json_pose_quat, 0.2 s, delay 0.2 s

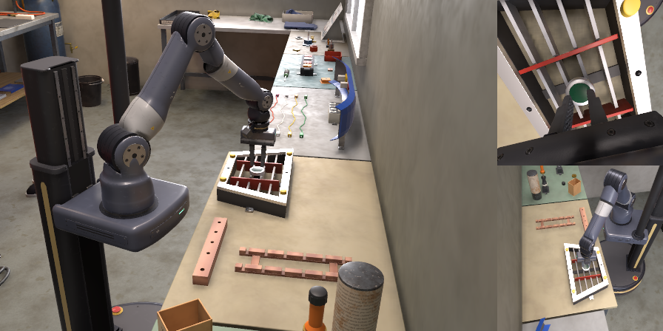R 269 427 865, 0 0 -100, -97 -24 0, 24. Camera 864 -978 1579, -37 82 -43, 91 42 2
{"arm": {"position": [0.269, 0.427, 0.865], "rotation": [0.001, -0.787, 0.617, 0.003], "gripper": 0.024}}

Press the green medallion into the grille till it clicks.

{"arm": {"position": [0.269, 0.427, 0.932], "rotation": [0.000, -0.787, 0.617, 0.003], "gripper": 0.078}}
